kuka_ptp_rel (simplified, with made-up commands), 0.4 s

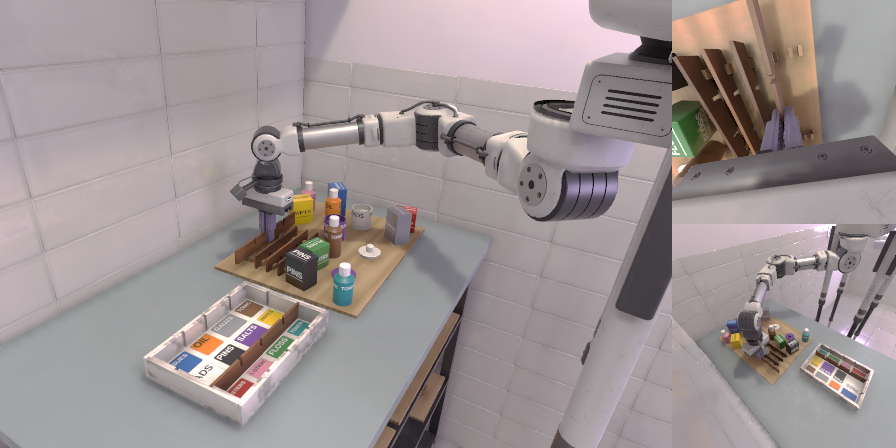R joints 40 89 -99 81 90 -80 -59, 833 3 45, 1 0 -100, 98 18 1, 4. Torso joints 658. Base. Camera 140 711 562, 52 -74 -44, -80 -60 6

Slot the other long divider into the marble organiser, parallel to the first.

PTP_REL {A1 -0.98, A2 5.50, A3 3.07, A4 7.58, A5 4.37, A6 -3.44, A7 8.31}
GRIP(0.2)
SET_torso({t1 -2.3})
